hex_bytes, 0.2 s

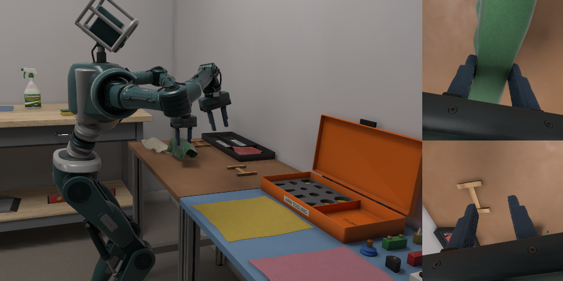R 42 304 1570, 24 97 10, -89 26 -36, 41. L -110 441 1850, 2 100 1, 92 -2 38, 42. Base. Camera 526, 1 23 97, 100 -3 0

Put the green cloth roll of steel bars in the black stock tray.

800800800800800800A1987788A7977B1806800B5A800800800
